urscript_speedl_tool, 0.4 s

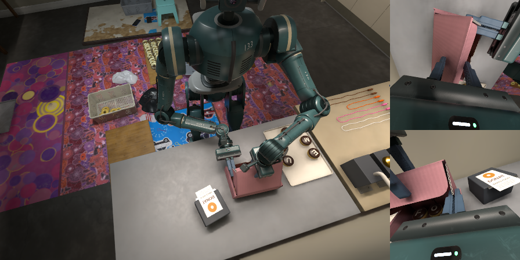R 153 836 231, 19 14 -97, -98 3 -18, 2. L 239 788 235, 0 100 -1, -20 1 98, 44. Base. Camera 946, -2 88 48, 100 2 0

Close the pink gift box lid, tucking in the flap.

speedl(in_tool([-0.001, -0.005, -0.003, 0.02, 0.03, -0.03]), a=5) # right
rq_move(255) # right
speedl(in_tool([0.003, 0.000, -0.008, 0.02, 0.02, 0.01]), a=5) # left
rq_move(155) # left
set_base([0.000, 0.000, 0.000])
